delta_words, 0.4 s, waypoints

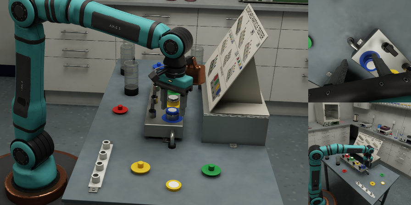R 75 635 1252, -1 100 0, -78 -1 63, 62. Base. Camera 753, 1 44 90, 100 -2 0

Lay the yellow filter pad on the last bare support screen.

R left 3 down 24 near 157 cw 2 B500500500
